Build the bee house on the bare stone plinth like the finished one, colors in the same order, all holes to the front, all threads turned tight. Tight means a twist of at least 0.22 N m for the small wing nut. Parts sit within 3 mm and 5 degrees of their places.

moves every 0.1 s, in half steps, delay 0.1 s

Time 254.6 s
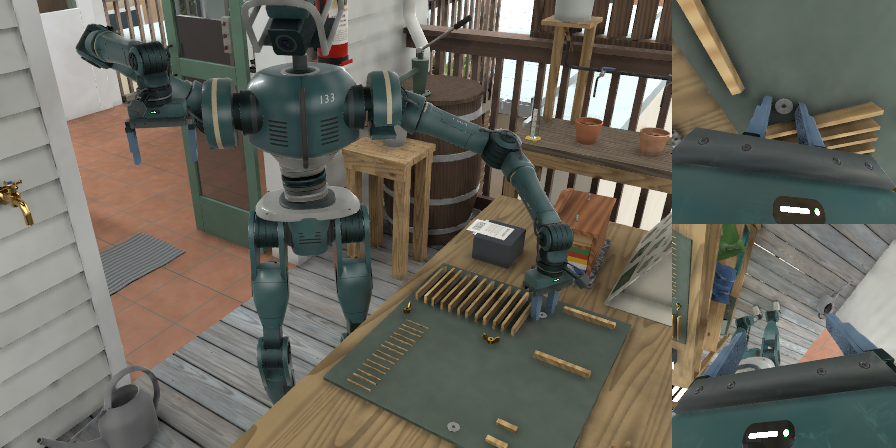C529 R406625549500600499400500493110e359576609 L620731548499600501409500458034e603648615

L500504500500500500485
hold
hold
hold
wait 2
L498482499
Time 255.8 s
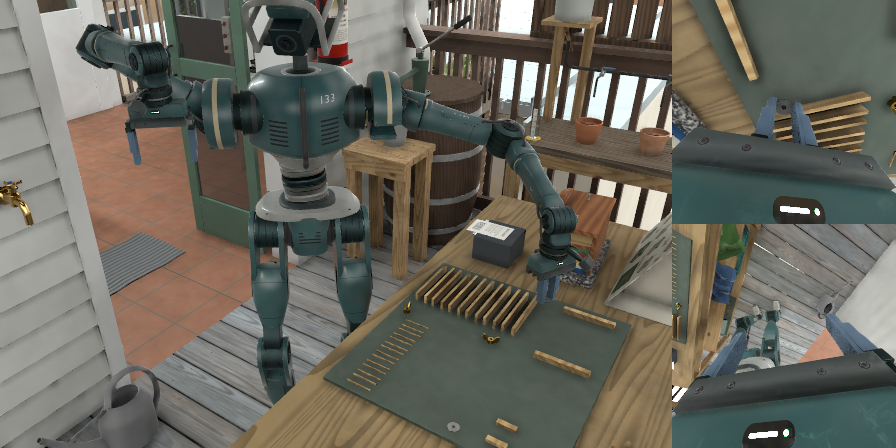C529 R406625549500600500400500493110e359576609 L622719551500600501411500455022e606641620

L540438569500478500500
L542440570502478501500
L542442570501478503500
L542442572499478502500
L542444572500478500500
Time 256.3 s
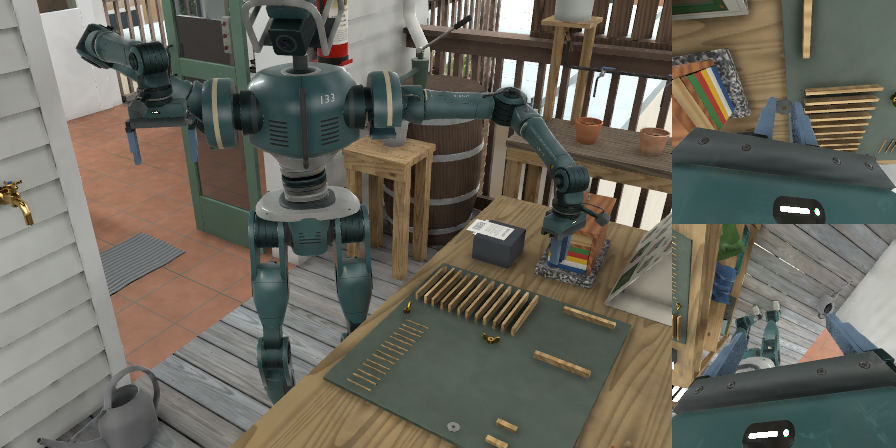C529 R406625549500600500400500493110e359576609 L633702569500600501422500438022e610624636

L543444572500476500500
L543446572502476501500
L545448573502476501500
L542452570500478500500
L539458566500480500500
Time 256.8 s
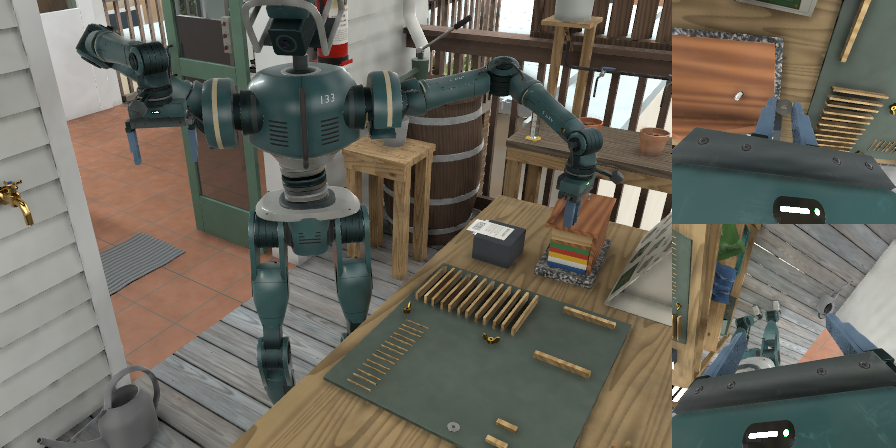C529 R406625549500600500400500493110e359576609 L645687588499600500437500422022e607608648

L530480552500484500500
L519502532500490500500e497500512
L511508515
L503504503503498499500
hold
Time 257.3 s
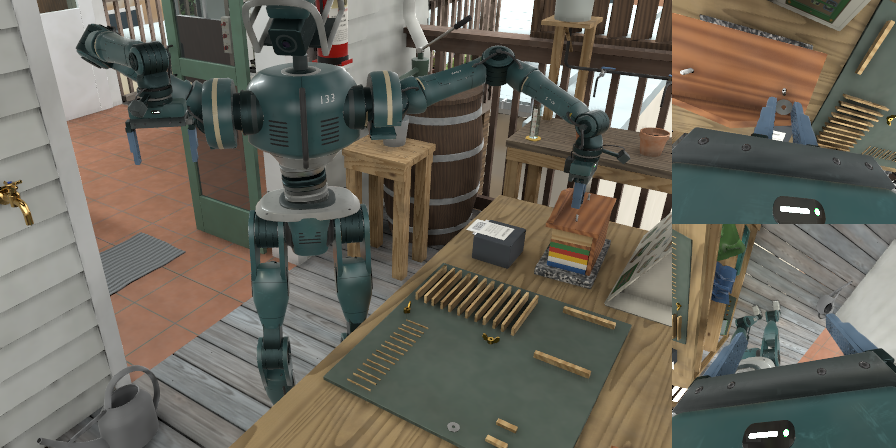C529 R406625549500600500400500493110e359576609 L652683600499600500447499415022e605604654

L498500499500500500500
hold
hold
L500502500
L503506499
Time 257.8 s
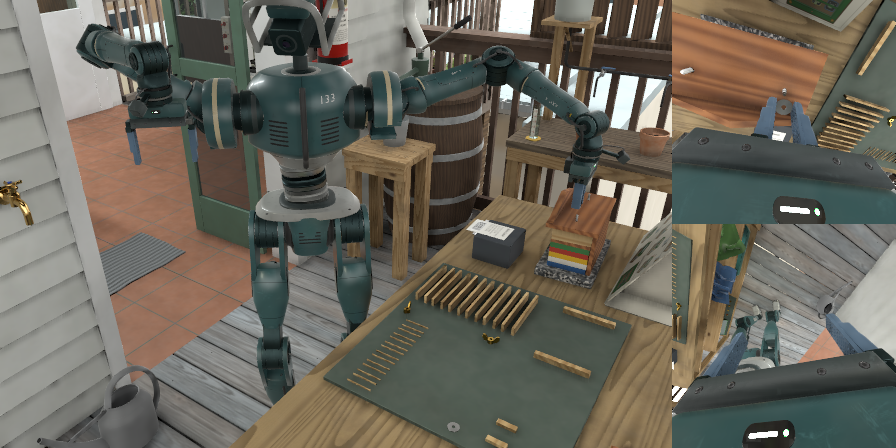C529 R406625549500600500400500493110e359576609 L652683600500600500448500415022e605604653

L503510499
L503510499
L503510499
L503512499
L503512499
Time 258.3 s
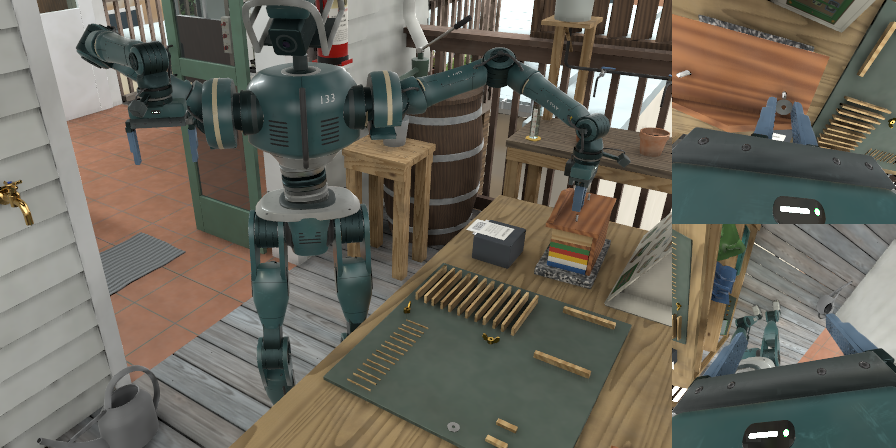C529 R406625549500600500400500493110e359576609 L653685600500600500448500415022e605605652

L503512497
L503510497
L503510499
L502512501
L500512500
